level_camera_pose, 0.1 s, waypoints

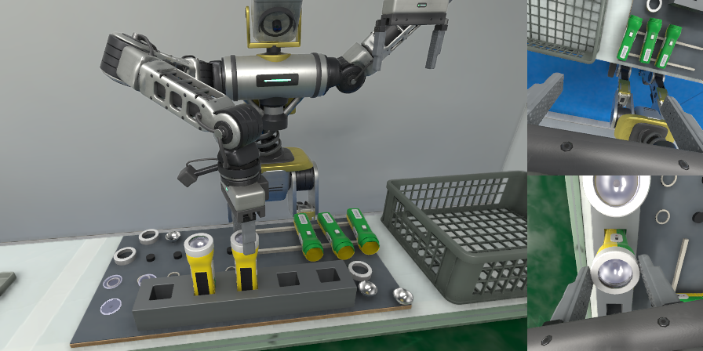R -42 339 439, 0 100 0, -35 0 94, 52. L 297 68 671, 0 100 0, -99 0 -12, 110. Base. Camera 520, -1 44 90, 100 2 0
R489585360500600500465500594052 L574517418500600500401500488110 B500500500

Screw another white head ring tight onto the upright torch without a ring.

R490585360500600500491500600050
